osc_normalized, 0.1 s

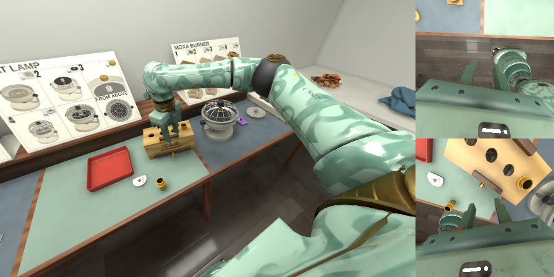R 562 -129 147, 2 0 -100, 56 -83 1, 42. L 385 365 259, 0 2 -100, -20 -98 -2, 38. Base. Head -32 45. Camera 165 -42 506, 61 -37 -70, -52 -85 0

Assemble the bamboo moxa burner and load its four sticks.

[-0.102, 0.105, -0.034, 0.000, 0.000, 0.000, 0.23, 0.000, 0.000, 0.000, 0.000, 0.000, 0.000, 0.32, 0.000, 0.000, 0.000, 0.000, 0.000]
